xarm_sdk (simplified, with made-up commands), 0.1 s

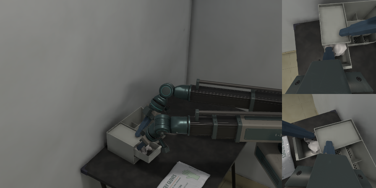R 371 752 112, -18 59 -79, 95 30 0, 0. L 295 760 100, 46 28 -84, 61 -79 7, 0. Camera -949 1006 1244, 81 -16 -56, -20 -98 -1
right.set_servo_cartesian([370.9, 751.8, 112.5, 179.8, -37.8, 107.4])
right.set_gripper_position(0)
left.set_servo_cartesian([295.0, 759.9, 100.4, 175.2, -32.5, 40.2])
left.set_gripper_position(0)

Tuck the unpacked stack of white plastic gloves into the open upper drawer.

right.set_servo_cartesian([370.5, 752.0, 110.9, 179.9, -37.1, 107.5])
left.set_servo_cartesian([270.3, 733.5, 114.9, 170.7, -37.9, 40.3])
